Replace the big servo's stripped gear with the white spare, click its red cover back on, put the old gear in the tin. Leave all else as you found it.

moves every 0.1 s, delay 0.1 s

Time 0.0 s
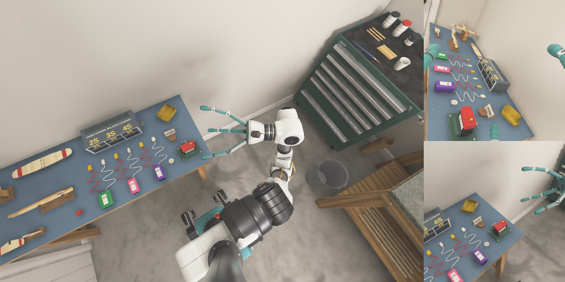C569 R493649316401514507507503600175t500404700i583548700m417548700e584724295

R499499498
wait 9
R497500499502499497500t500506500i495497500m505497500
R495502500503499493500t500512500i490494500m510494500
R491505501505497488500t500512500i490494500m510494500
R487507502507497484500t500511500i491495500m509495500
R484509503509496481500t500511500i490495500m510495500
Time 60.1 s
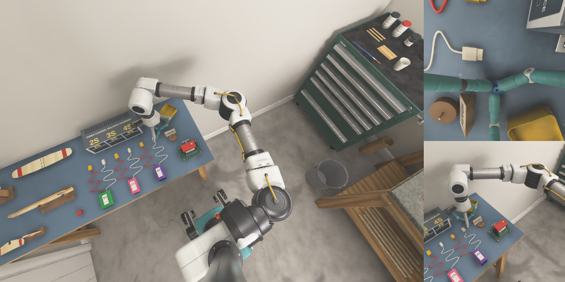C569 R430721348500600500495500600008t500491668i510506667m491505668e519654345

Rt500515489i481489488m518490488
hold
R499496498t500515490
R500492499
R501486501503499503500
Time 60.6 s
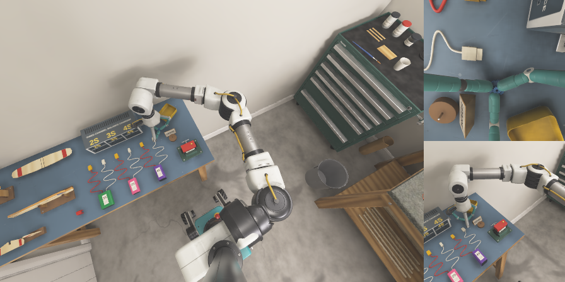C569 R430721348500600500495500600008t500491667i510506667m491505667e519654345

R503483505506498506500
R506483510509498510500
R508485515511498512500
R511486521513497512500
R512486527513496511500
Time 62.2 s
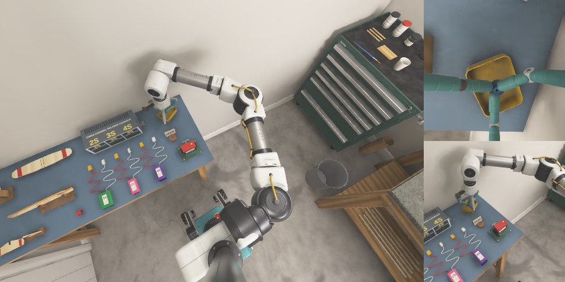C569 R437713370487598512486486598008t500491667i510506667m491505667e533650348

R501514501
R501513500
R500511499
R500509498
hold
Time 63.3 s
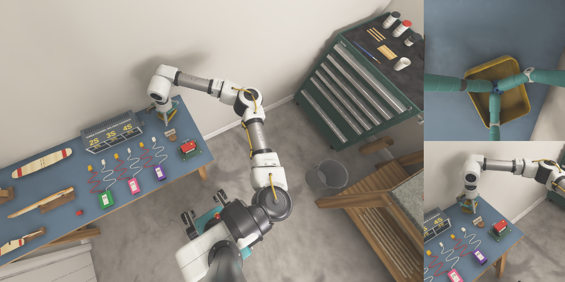C569 R437720371487598512486486598008t500491667i510506667m492505667e534653348

Rt500495502i503502501m497502501
Rt500495501i503502501
R499499499m497502500
Rt500498500m498501500
hold
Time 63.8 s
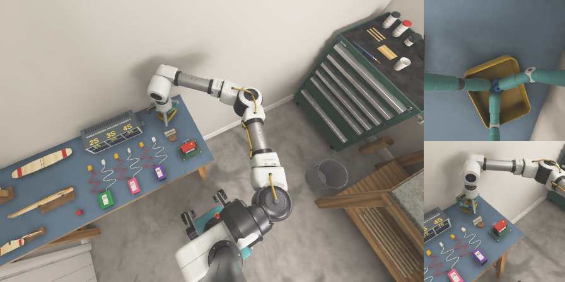C569 R437720371487598512486486598013t500487667i512507667m490506667e534653348

R500496499
R500491499
R500484499
R500479498
R500475498
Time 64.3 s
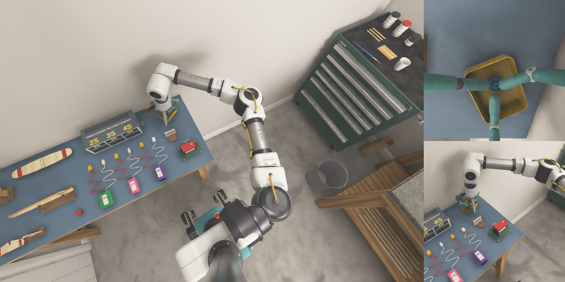C569 R437716371487598512486486598015t500486667i512507667m489507667e534652348

R500472498
R500474499
hold
R500492499
R499497499
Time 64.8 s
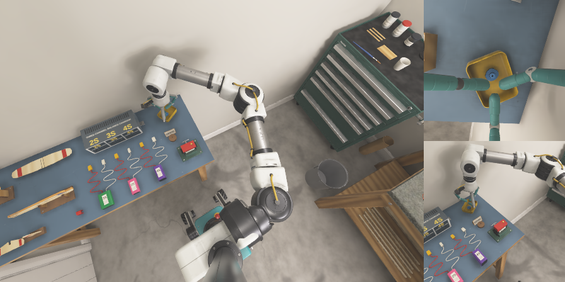C569 R437707371487598512486486598015t500486667i512507667m489507667e533647348

hold
hold
R504490493502501501500t500497500i502502500m497501500
R510480488504501503500t500491500i507505500m492504500
R516467481506500505500t500486500i512507500m488507500
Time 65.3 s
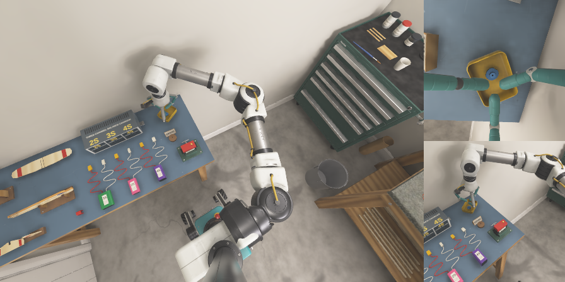C569 R438706370487598513486485598018t500484667i514508668m487508667e534647348

R520460476507500505500t500484509i514508509m485508509
R522455474507500506500t500484524i515508524m485509524
R522455473507500506500t500490528i508505527m491505527
R519461477506500505500t500485520i513508520m487508520
R515470481505500504500t500483509i514508509m486508510
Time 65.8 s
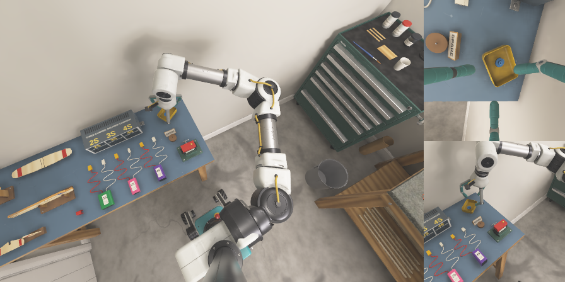C569 R446688361478595524488473596067t500460695i535520694m465520694e546640348

R508481489t500482502i516509503m484509503
R504491494
hold
Rm499501500
hold
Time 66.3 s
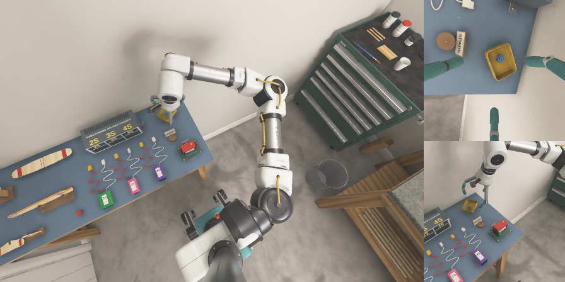C569 R448682358475593527489470595107t500440699i552530700m448530699e551637348

hold
hold
hold
hold
hold
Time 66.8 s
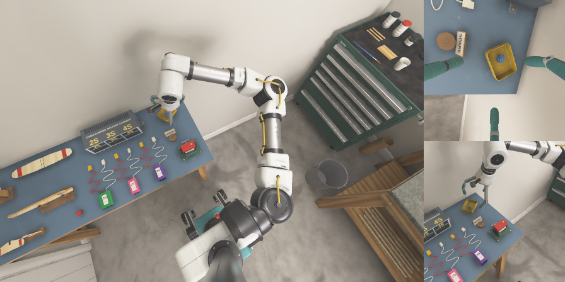C569 R448682358476593527489470595107t500440699i552530700m448530699e551637348

hold
hold
hold
hold
hold
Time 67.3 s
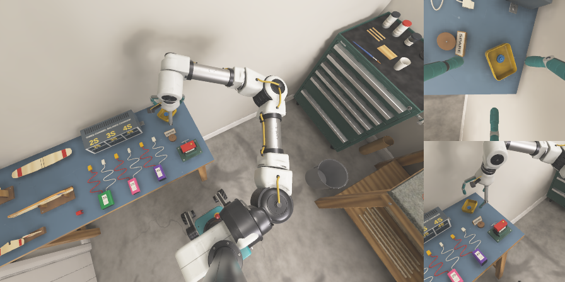C569 R448682358476593527489470595107t500440699i552530700m448530699e551637348

done
